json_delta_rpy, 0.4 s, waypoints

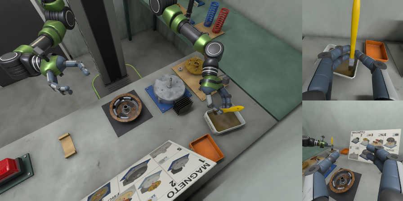R 498 -260 261, 91 41 0, 41 -91 0, 65, tips 0 -42 145, 12 41 146, -12 41 146. L 823 176 122, 87 -4 -50, -4 -100 0, 5, tips 0 10 145, 12 -12 146, -12 -12 146. Base. Camera 884 -219 665, -40 28 -87, 54 84 1

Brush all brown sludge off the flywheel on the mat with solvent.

{"right": {"position": {"x": -0.4, "y": 0.8, "z": -0.6}, "thumb": {"thumb_x": 0.0, "thumb_y": -0.1, "thumb_z": -0.1}, "index": {"index_x": 0.0, "index_y": 0.2, "index_z": 0.0}, "middle": {"middle_x": 0.0, "middle_y": 0.0, "middle_z": -0.2}}, "left": {"position": {"x": -51.3, "y": -97.8, "z": 20.0}, "rotation": {"roll": 0.7, "pitch": 0.1, "yaw": -18.1}, "grip": 0.00, "thumb": {"thumb_x": 0.0, "thumb_y": -19.3, "thumb_z": -9.2}, "index": {"index_x": 0.0, "index_y": 18.8, "index_z": -8.9}, "middle": {"middle_x": 0.0, "middle_y": 18.8, "middle_z": -8.5}}, "base": {"forward": 0.0, "left": -1.0, "turn_left": 0.0}}
